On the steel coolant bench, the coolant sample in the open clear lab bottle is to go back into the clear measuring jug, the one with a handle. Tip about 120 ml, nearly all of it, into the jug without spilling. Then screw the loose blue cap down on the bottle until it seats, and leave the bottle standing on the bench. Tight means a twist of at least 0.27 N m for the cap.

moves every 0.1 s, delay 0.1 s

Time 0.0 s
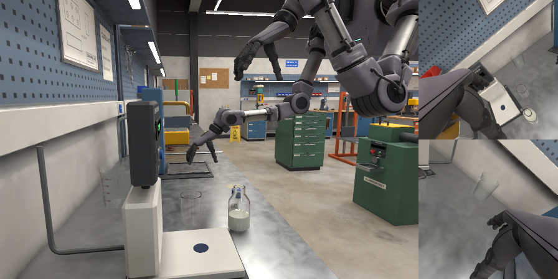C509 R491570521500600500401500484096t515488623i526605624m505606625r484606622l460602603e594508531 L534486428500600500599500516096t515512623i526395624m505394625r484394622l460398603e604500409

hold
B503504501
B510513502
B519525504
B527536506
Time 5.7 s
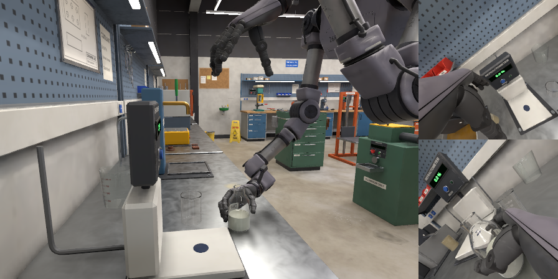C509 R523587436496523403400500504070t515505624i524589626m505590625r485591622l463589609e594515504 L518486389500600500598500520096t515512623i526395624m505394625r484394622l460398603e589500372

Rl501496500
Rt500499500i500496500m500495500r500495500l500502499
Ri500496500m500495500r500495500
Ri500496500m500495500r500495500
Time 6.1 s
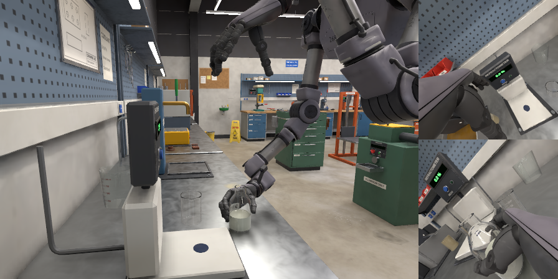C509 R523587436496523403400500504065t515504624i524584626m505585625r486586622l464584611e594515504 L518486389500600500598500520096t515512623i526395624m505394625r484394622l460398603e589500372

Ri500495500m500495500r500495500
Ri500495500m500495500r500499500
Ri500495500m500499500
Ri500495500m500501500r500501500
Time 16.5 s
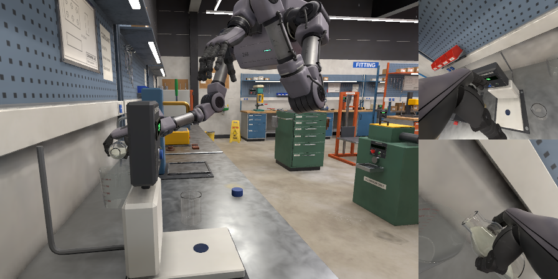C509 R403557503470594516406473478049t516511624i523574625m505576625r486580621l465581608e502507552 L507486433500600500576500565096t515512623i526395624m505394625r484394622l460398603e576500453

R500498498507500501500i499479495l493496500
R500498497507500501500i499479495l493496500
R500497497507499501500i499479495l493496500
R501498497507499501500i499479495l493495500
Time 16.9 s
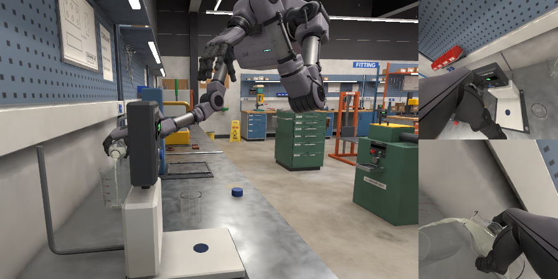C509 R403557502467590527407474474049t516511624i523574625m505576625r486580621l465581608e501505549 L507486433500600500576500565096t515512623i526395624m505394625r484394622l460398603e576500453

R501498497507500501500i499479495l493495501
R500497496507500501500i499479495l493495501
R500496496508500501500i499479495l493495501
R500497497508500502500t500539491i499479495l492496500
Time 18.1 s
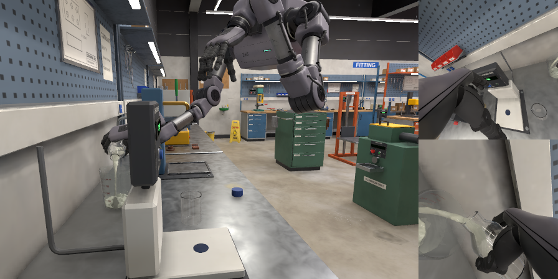C509 R404554499462578550409476467049t515511624i523574625m505576625r486580621l465582608e497500541 L507486433500600500576500565096t515512623i526395624m505394625r484394622l460398603e576500453

Ri499479495l492495500
Rt500539491i499479495l492495501
R499501502498500499500i499479495l492495501
R499502504494500499500i499479495l491494501
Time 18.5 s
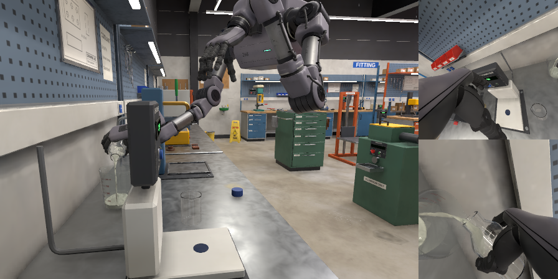C509 R404554499462578550409476467049t515511624i523574625m505576625r486580621l465582608e497500541 L507486433500600500576500565096t515512623i526395624m505394625r484394622l460398603e576500453

R499503506489500498500i499479495l491495500
R499504507484500497500i499479495l491495500
R498505508479500496500i499479495l491495500
R498504509475500495500i499479495l491494500
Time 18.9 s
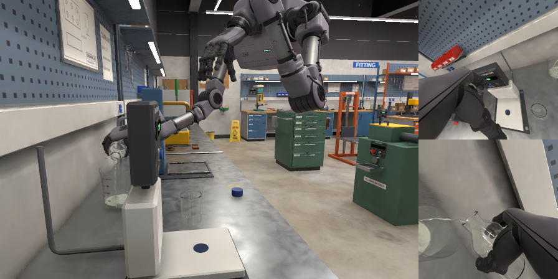C509 R403557502466589531407474473049t515511624i523573625m505576625r486581621l465582608e501505548 L507486433500600500576500565096t515512623i526395624m505394625r484394622l460398603e576500453

R498502507473500495500i499480495l491494501
R499501505473500495500i499480495l491494501
R499499503473501495500i499480495l491494501
R499498503474501496500i499480495l491494500
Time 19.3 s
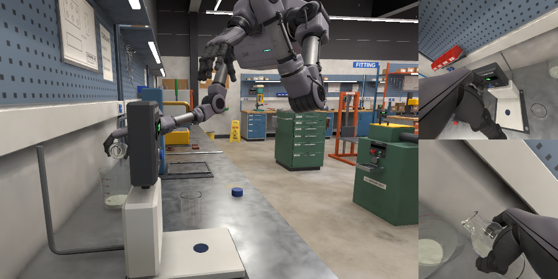C509 R403558502475597494405474483049t515511624i523573625m505576625r486581621l465582608e504509557 L507486433500600500576500565096t515512623i526395624m505394625r484394622l460398603e576500453

R499496504473500496500i499480495l491494500
R499494505473500495500i499480495l490494500
R499491505473500495500i499480495l490494501
R499490505473500495500i499480495l490494501
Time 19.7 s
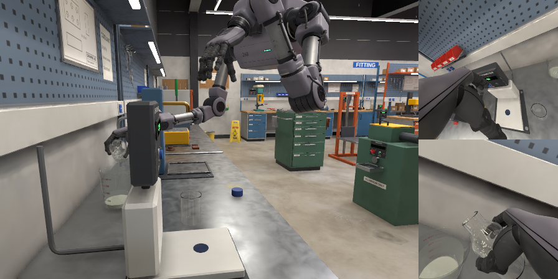C509 R403556503481590461403477492049t515511624i523573625m505576625r486581621l465582608e504512565 L507486433500600500576500565096t515512623i526395624m505394625r484394622l460398603e576500453

R499491506474500495500i499480495l490494501
R498491508474500495500i500480495l490494500
R498490508476500495500i500480495l490494500
R499492507480500496500i500480495l490494500
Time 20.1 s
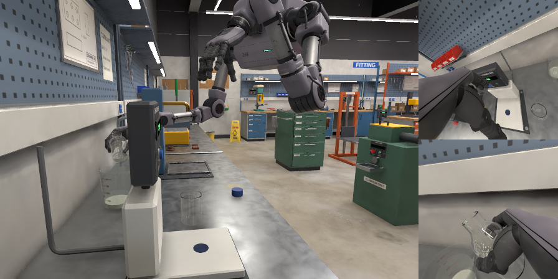C509 R403551504489568427401485500049t514511624i523573625m505576625r486581621l465582608e503514578 L507486433500600500576500565096t515512623i526395624m505394625r484394622l460398603e576500453

R499493504485500497500i500480495l490494501
R499495502489500498500i500480495l490493501
R499496501494500499500i500480495l490493501
Ri500480495l490494500
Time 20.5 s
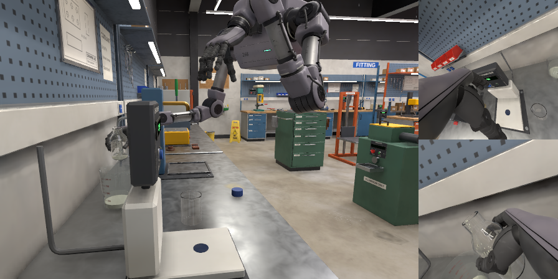C509 R402548505491555417401488503049t514511624i523573625m505576625r486581621l465582608e502514582 L507486433500600500576500565096t515512623i526395624m505394625r484394622l460398603e576500453

Ri500480495l490494500
Ri500480495l490494500
Ri500480495l490493501
Rt502539491i500480495l490493501
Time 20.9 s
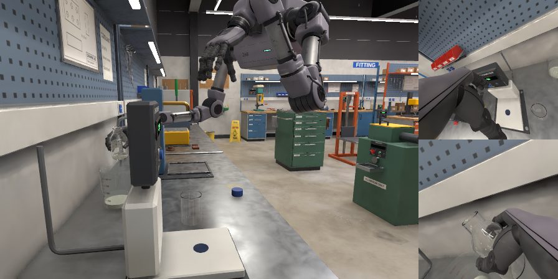C509 R403548505491555417401488503049t514511624i523573625m505576625r486581621l465582607e502514583 L507486433500600500576500565096t515512623i526395624m505394625r484394622l460398603e576500453

Ri500480495l490493501
R500500499i500480495l490494501
Ri500480495l490494500
Ri500480495m500485495l490494500
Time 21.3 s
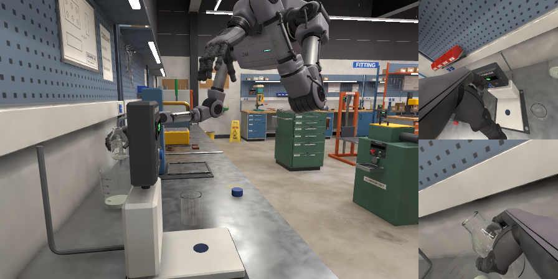C509 R403548505491555417401489503049t514511624i523573625m505576625r486581621l465582608e502514582 L507486433500600500576500565096t515512623i526395624m505394625r484394622l460398603e576500453

Ri500480495l490494500
Ri500480495l490493501
Ri500480495l490493501
Ri500480495l490493501
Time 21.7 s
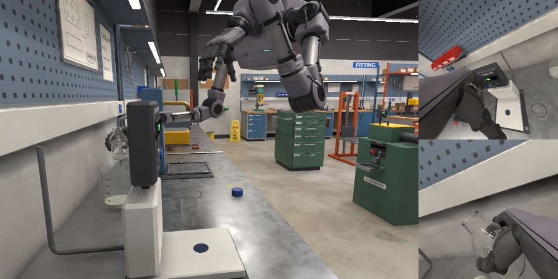C509 R403548505491555417401488503049t514511624i523573625m505576625r486581621l465582608e502514582 L507486433500600500576500565096t515512623i526395624m505394625r484394622l460398603e576500453

Ri500480495l490494501
Ri500480495l490494501
Ri500480495l490494500
R502499500499500500500i500480495l490494500 L500502500501499500500t500498501i500502501m500502500r500502500l500502501
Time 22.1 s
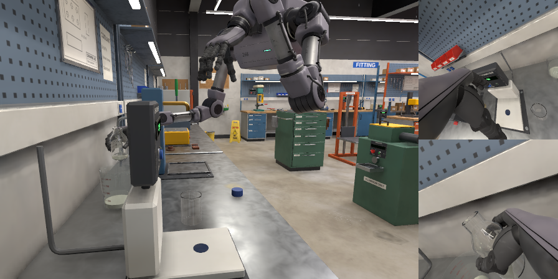C509 R403548505491555417401488503049t514511624i523573625m505576625r486581621l465582608e502514582 L507486433500600500576500565096t515512623i526395624m505394625r484394622l460398603e576500453

R508499498497500499500i500480495l490494500 L499508499504497499500t500495501i499505501m500506500r501506500l501504502
R517499496496499499500i500480495l490493501 L498516498508494499500t500491501i499509501m500509500r501509500l501506503
R526499494494498498500i500480495l490493501 L497525498512490498500t500490501i499510500m500511500r501510500l501507503
R535499492492497497500i500480495l490493501 L497533498515486497500t500494500i499509500m500510500r501510500l501506503
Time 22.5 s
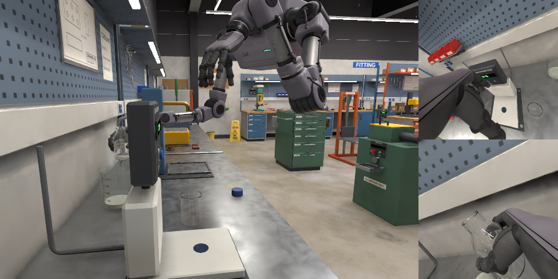C509 R409548503493550414401490502049t514511624i523573625m505576625r486581621l465582608e507515584 L506492433501599511570492571085t515503624i525404626m505403625r485403622l462404606e577501454

R544500490490495497500i500480495l490494501 L497542500519482497500t500495500i500504500m500505500r500505500l501506502
R549501488490492497500t503539491i500480495l490494500 L499546501520478497500t500496500i500503500m500503500r500504500
R551503487491489497500i500480495l490494500 L502548503520476496500t500493501i500504500m500502500
R552504486492487497500i500480495r501492498l490494500 L503547505520475496500t499500500i500499500m500501500r500501500
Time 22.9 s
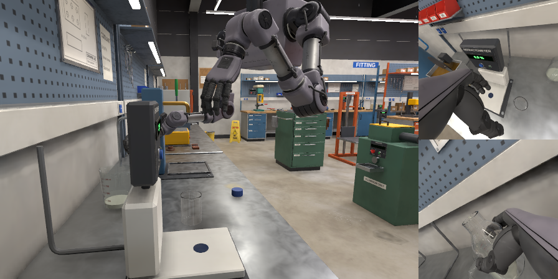C509 R429548499504538408400495493049t515511624i523573625m505576625r486581621l465581608e520516588 L505510435497592539546467582073t515497625i524410626m505409625r485409622l463410608e581504458

R552504485493485497500t502539491i500480495l491493501 L506545508519474496500t500497500i500501500m500501500
R551505485494484497500i500480495l491493501 L508542509517473495500t500489500i500506500m500503500
R550507485495483498500i500480495l491493501 L509540511516473495500t500502500i500499500m500501500
R549508485496482499500i500480495l490494501 L509537512515473495500t500503500i500499500l500502501
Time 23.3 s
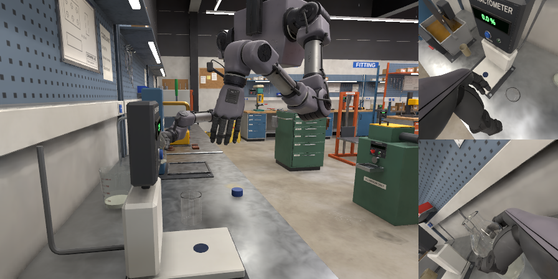C509 R452550493525530408404497473049t515511624i523573625m505576625r486580621l465581608e527516591 L508528440483580558511443581063t515490625i524413626m505411625r485409622l463410608e587508463

R549510484497480499500i500480495l490494500 L510535513514472494500i500497500m500499500
R549511484498479499500i500480495l490494500 L511532515513471494500m500499500
R547513484499479499500i500480495l490494500 L512529516512471494500l500499500
R546514484500480500500t501539491i500480495l491493501 L513527517511471494500
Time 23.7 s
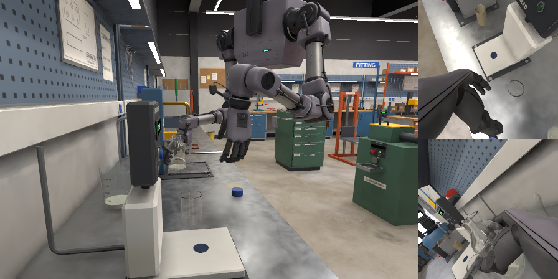C509 R471554488547526416413497451049t515511624i523573625m505576625r486580621l465581608e529516590 L511540445466571562479430568071t515496625i524410626m505410625r485409622l463412609e591510468

R545516484501480500500i500480495l491493501 L513524517511470493500
R543518484501480500500i500480495l491493501 L513521517510471493500
R542521484501480500500i500480495l490494501 L513518518510471493500
R541524485501480500500i500480495l490494501 L513516519510471493500
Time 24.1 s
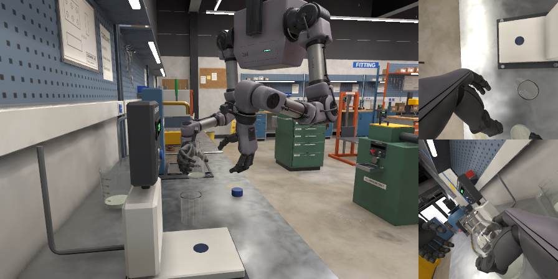C509 R493562482571527434432498426049t515511624i523573625m505576625r486580621l465581608e530516579 L516551453445565552445424536071t515496625i524410626m505410625r485409622l463410609e599513476

R540530486501481500500i500480495l490494500 L513515519510470492500
R535534487501483500500i500480495l490494500 L513513519509471492500
R528536490501487500500i500480495l490494500 L512511520509471492500
R519534493501492501500i500480495l491494501 L512510521509470492500
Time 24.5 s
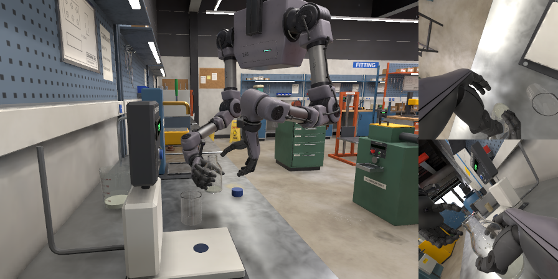C509 R509576478584526453451498413049t515511624i523573625m505576625r486580621l465581608e522514567 L521557461433566534430429497071t515496625i524410626m505410625r485409622l463410609e605514484

R510528497i500480495l491493501 L512509521509471492500
R505521498i500480495l491494501 L512508521509471491500
R502515499i500480495l490494500 L511507520510471491500
R500510500i500480495l490494500 L510507520510471491500
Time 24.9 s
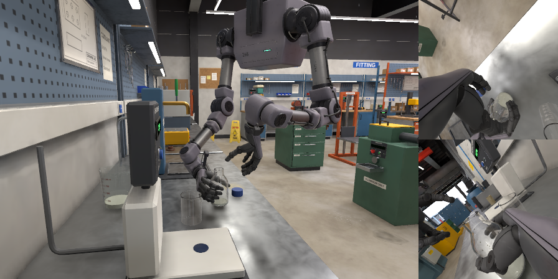C509 R512585477585527455454498411049t515511624i523573625m505576625r486580621l465581608e512512560 L525560469430571514431441458071t515496625i524410626m505410625r485409622l463410609e609514492

Ri500480495l490494500 L509507521510471491500
Ri500480495l491493501 L509507521509471490500
Ri500480495l491493501 L508507521509471490500
Ri500480495l491493501 L507507520510471490500
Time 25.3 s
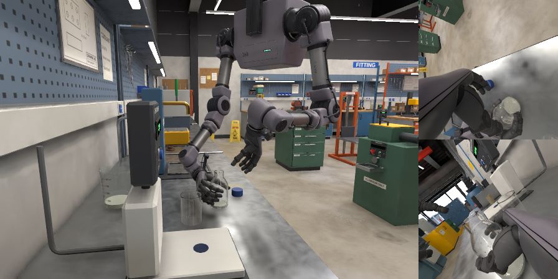C509 R512587477585527455454498411049t515511624i523573625m505576625r486580621l465581608e510511558 L529563477437578497447455428071t515496625i524410626m505410625r485409622l463410609e612514498

Ri500480495l491494501 L506507520510471490500
Ri500480495l491494501 L505507521510472490500
Ri500480495l491494500 L504507521510472490500
Ri500480495l491494500 L503508521511471489500
